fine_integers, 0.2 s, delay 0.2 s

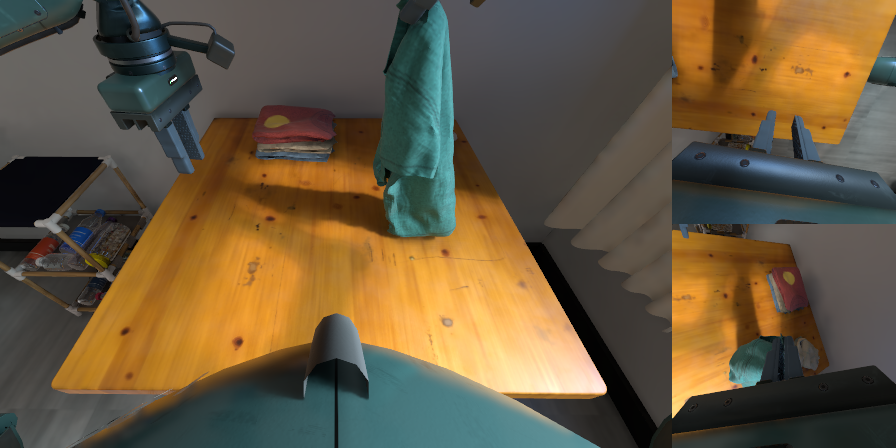R 504 -88 1137, 60 34 -73, 80 -13 59, 4. L 444 210 974, 0 0 -100, -99 11 0, 24. Base. Head 0 48. Camera 108 0 1207, 67 0 -74, 0 -100 0
50434,-8761,113731,19624,19362,10577,386,44416,20982,97409,-20918,23399,3,2354,0,0,0,8,8382

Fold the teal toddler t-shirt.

49486,-7446,122161,18567,18348,12825,383,44411,20994,97388,-20919,23398,4,2354,4,-8,0,26,8376
